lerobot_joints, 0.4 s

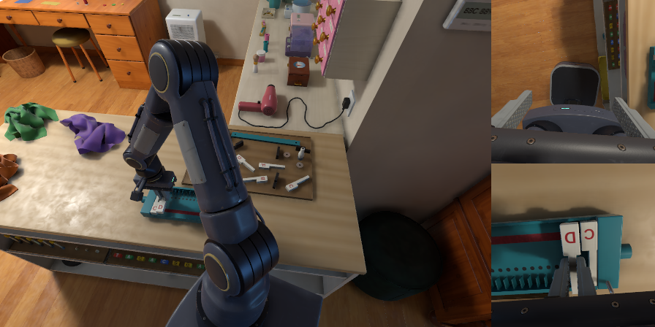R joints 25 34 3 109 -38 35 -98, 406 -353 833, 0 0 -100, 96 27 -1, 9. L joints -37 18 3 86 -16 89 42, 375 43 1175, 0 0 -100, 0 -100 0, 110. Torso joints 528. Base. Head -68 52. Camera 1 -71 1535, 23 -57 -79, -93 -37 0
{"right_j1.pos": 25.5, "right_j2.pos": 34.0, "right_j3.pos": 2.9, "right_j4.pos": 109.2, "right_j5.pos": -37.5, "right_j6.pos": 34.7, "right_j7.pos": -97.9, "right_grip.pos": 8, "left_j1.pos": -37.3, "left_j2.pos": 17.7, "left_j3.pos": 2.7, "left_j4.pos": 86.5, "left_j5.pos": -16.1, "left_j6.pos": 89.1, "left_j7.pos": 42.2, "left_grip.pos": 100, "t1.pos": 528.4, "forward.pos": 0.0, "left.pos": 0.0, "turn_left.pos": 0.0, "pan.pos": -68.2, "tilt.pos": 51.8}

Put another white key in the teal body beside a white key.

{"right_j1.pos": 25.5, "right_j2.pos": 35.9, "right_j3.pos": 2.0, "right_j4.pos": 108.5, "right_j5.pos": -38.2, "right_j6.pos": 33.1, "right_j7.pos": -96.8, "right_grip.pos": 0, "left_j1.pos": -37.4, "left_j2.pos": 17.7, "left_j3.pos": 2.7, "left_j4.pos": 86.5, "left_j5.pos": -16.1, "left_j6.pos": 89.2, "left_j7.pos": 42.2, "left_grip.pos": 100, "t1.pos": 528.4, "forward.pos": 0.0, "left.pos": 0.0, "turn_left.pos": 0.0, "pan.pos": -68.2, "tilt.pos": 51.8}
